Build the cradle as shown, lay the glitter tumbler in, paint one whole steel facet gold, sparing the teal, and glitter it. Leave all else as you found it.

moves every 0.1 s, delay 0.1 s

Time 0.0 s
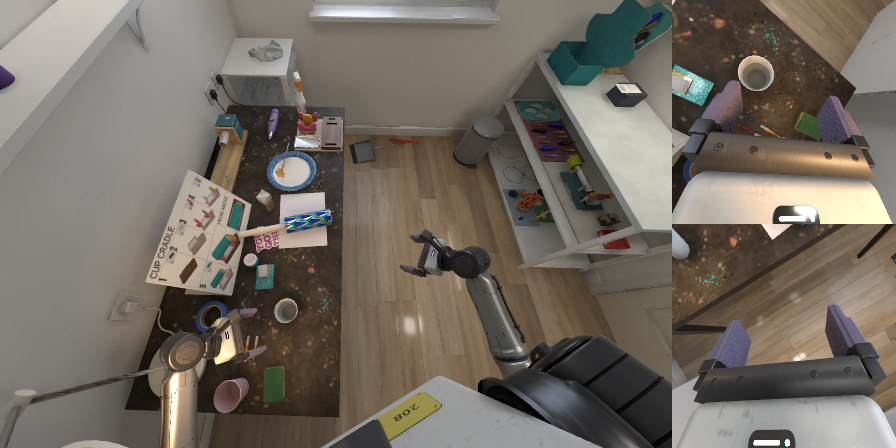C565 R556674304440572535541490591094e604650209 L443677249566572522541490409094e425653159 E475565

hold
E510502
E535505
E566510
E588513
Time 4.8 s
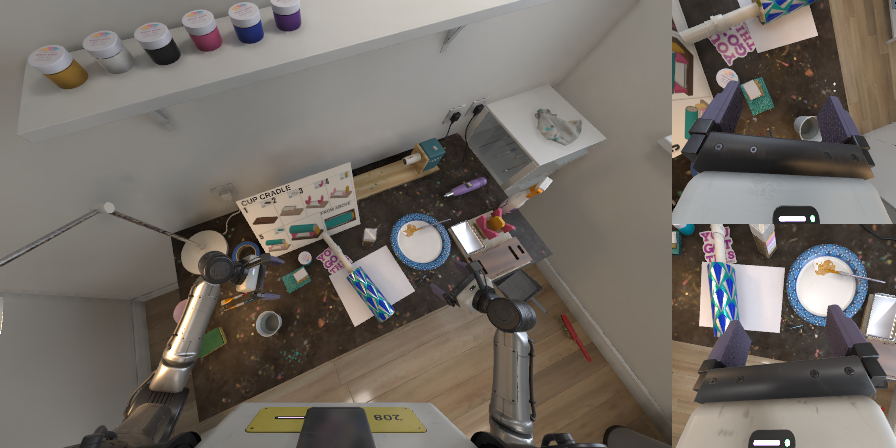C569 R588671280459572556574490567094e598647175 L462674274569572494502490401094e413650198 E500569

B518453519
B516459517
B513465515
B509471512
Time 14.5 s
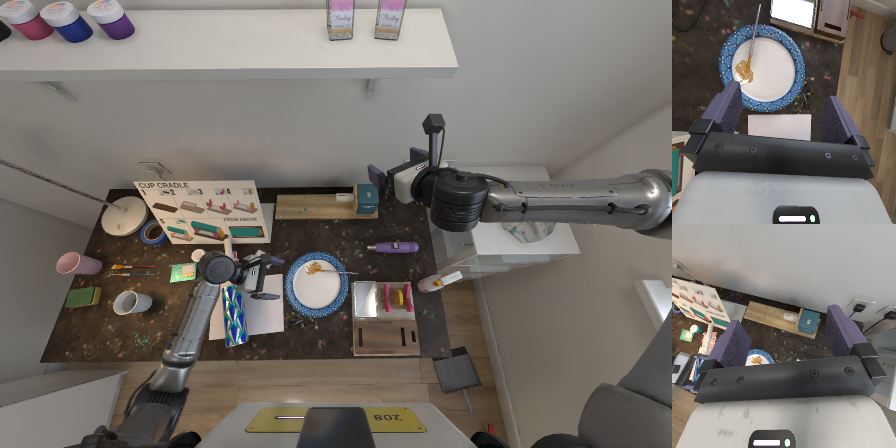C568 R532604326464553577590500543094e626560274 L458676273569572492500490401094e404653198 E500569

L501500501
L504497504503503501500
L509494508508507503500
L517488516515513505500
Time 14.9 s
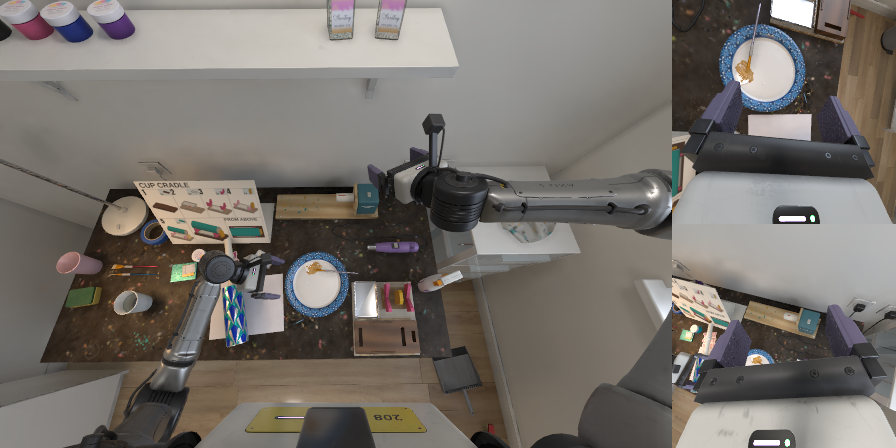C569 R532604326464553577590500543094e626560274 L459676274568573492497492400094e405653200 E500569

L524484522521519506500
L529481527524522507500
L530480528525523508500
L530479528526524509500
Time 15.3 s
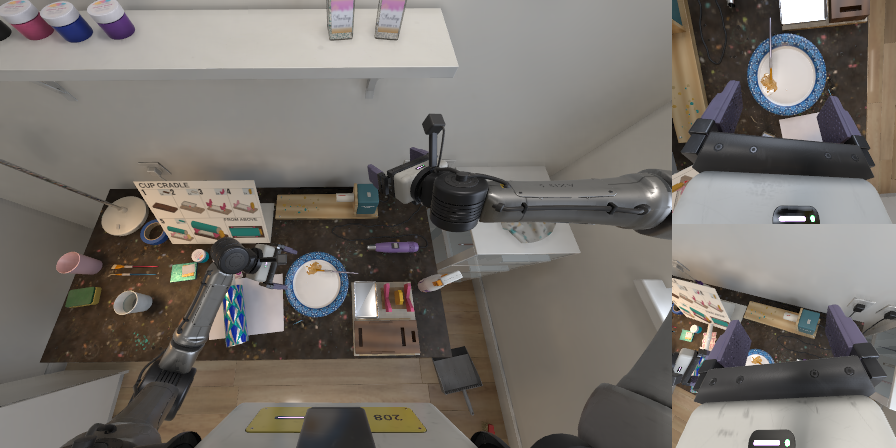C568 R532604326464553577590500543094e626560274 L468670282561579497474516405094e406653211 E500569

L530479529526524508500
L530479529526523508500
L531479529526523508500
L531478528526523508500
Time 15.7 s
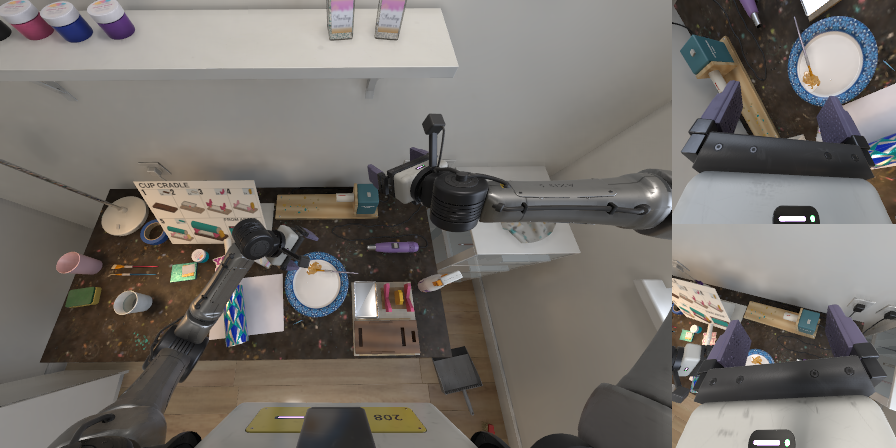C568 R532604326464553577590500543094e626560274 L480662294551585509442542430094e409652229 E500569

L530478528525524508500
L524479524524524509500
L519480521524524510500
L512482516523524511500
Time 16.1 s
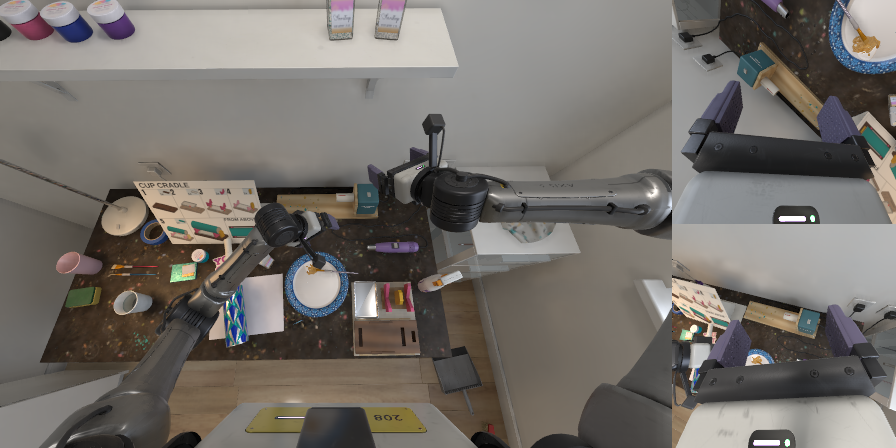C569 R532604326464553577590500543094e626560274 L493652306545586525416550478094e414646249 E500569

L508482514522525512500
L505482513522525512500
L505482512522526512500
L504483511522525513500
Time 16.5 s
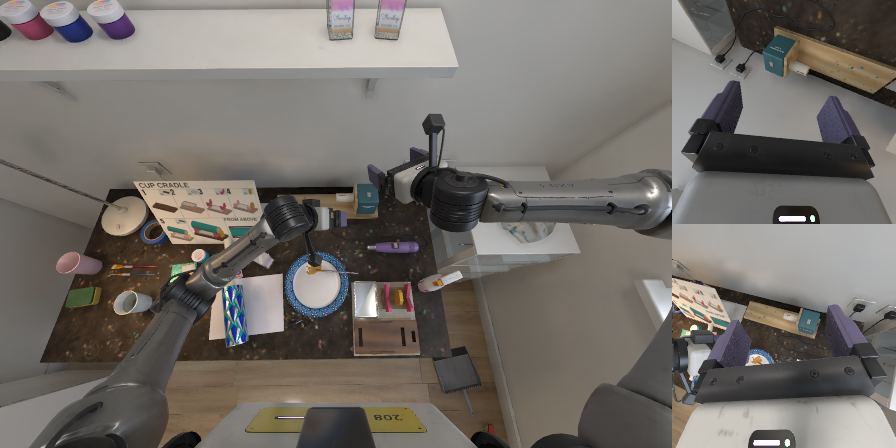C568 R532604326464553577590500543094e626560274 L496644312542583537409535524094e411638259 E500569

L504483511522525514500
L502483511521525515500
L499484510520525516500
L497485509520524517500
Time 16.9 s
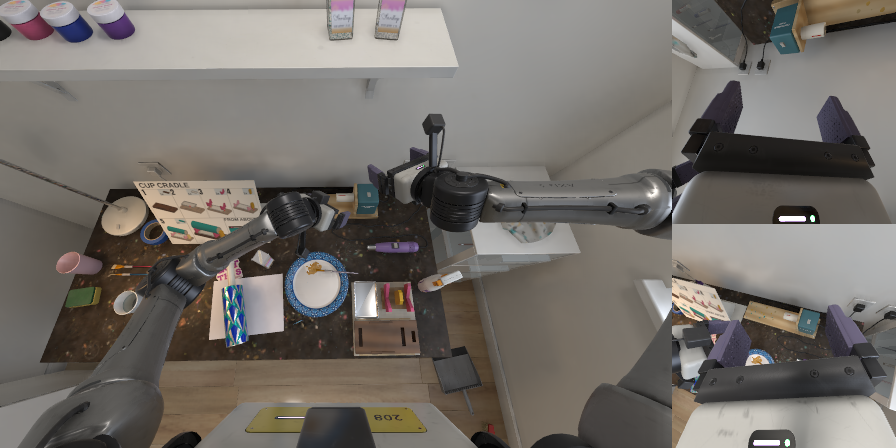C568 R532604326464553577590500543094e626560274 L498637316540579547421503562094e408629267 E500569

L496486508519524517500
L496485508519524517500
L495485509519524518500
L495486508519523519500
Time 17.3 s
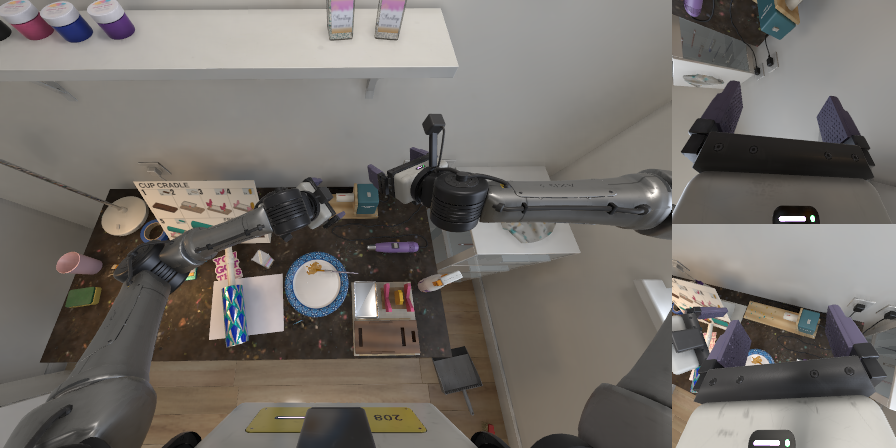C568 R532604326464553577590500543094e626560274 L496632319538575554446471579094e404622272 E500569

L493486507519523519500
L491486506518523520500
L490486506518522521500
L490487506518522521500
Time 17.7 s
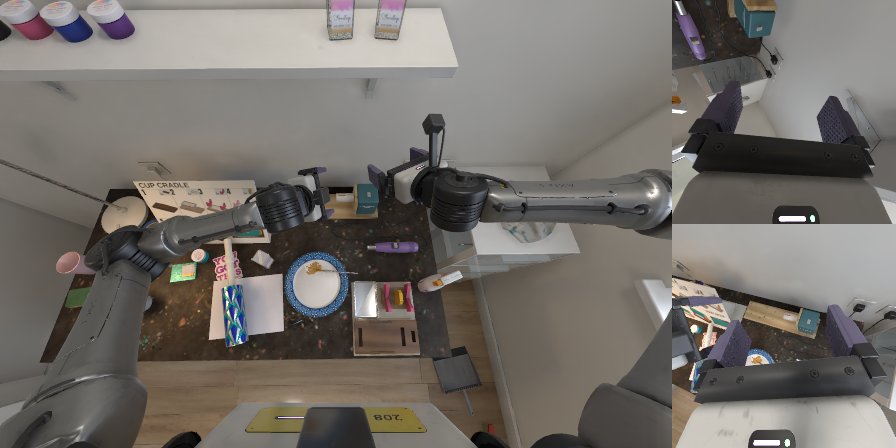C568 R532604326464553577590500543094e626560274 L493626322538570561486439578094e398611276 E500569

L490487506518522522500
L489487505517522522500
L488486504517522523500
L487487504517521523500
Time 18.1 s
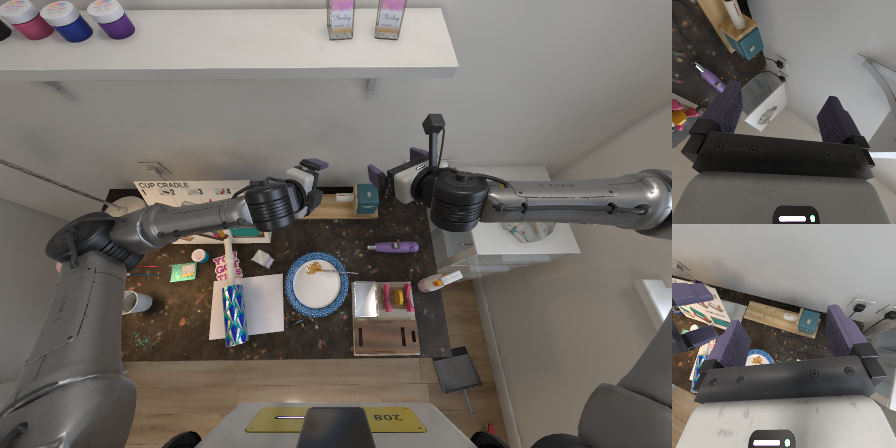C569 R532604326464553577590500543094e626560274 L489621325537565567530424557094e393600278 E500569

L486487503517520524500
L486487503516520524500e486470499
L486486502516520524500
L486486502516520525500
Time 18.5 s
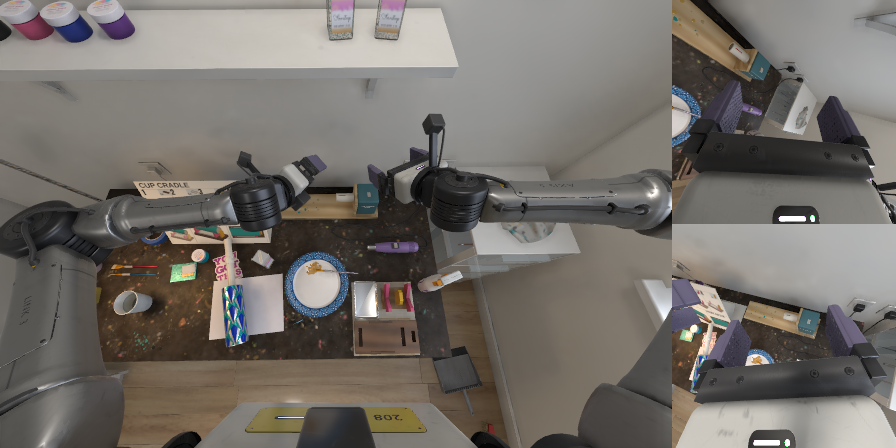C568 R532604326464553577590500543094e626560274 L483615326535560572572434520094e386586278 E500569

L485488501516520525500
L485487500516520525500
L484487500515519526500
L485488499515518525500
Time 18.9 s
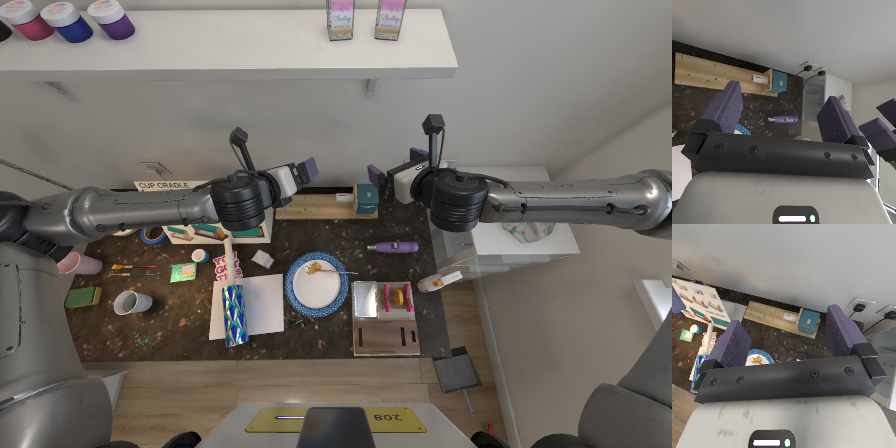C568 R532605326464553577590500543094e626560274 L477609326535556575592464484094e380576275 E500569

L486489499514517523500
L489492499510513518500
L494494499507509512500
L498497500
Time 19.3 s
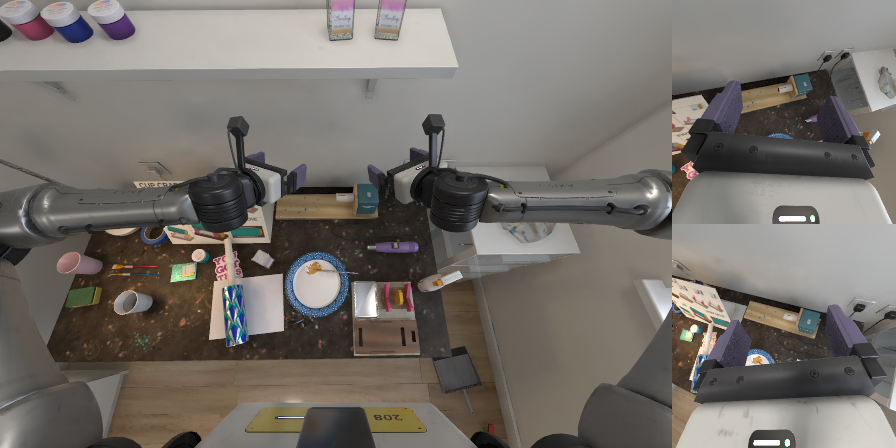C569 R532605326464553577590500543094e626560274 L472605326535553577592494462094e377570272 E500569

L499499500501501502500
hold
hold
R500501500
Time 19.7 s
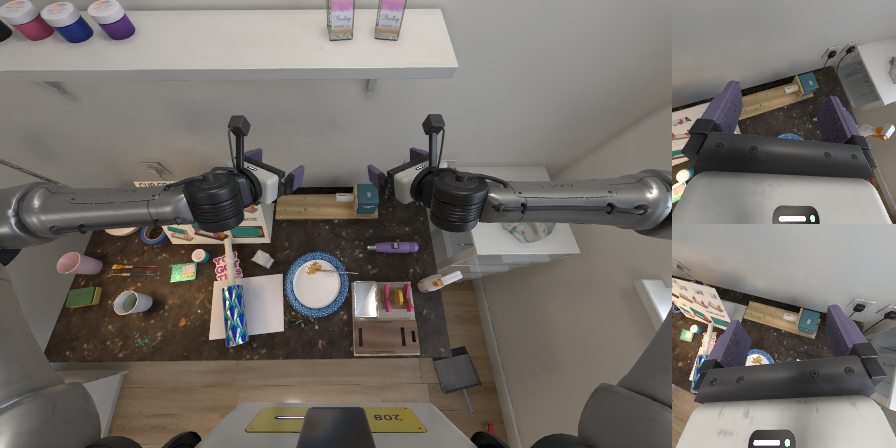C568 R532605326464553577590500543094e626560274 L471605326535553577591500458094e376569271 E500569

R500505500e500505500 L500505500e500503500
R500513500e500513500 L500513500e500511500
R500521500e500521500 L500521500e500520500
R500526500e500525500 L500527500e500525500
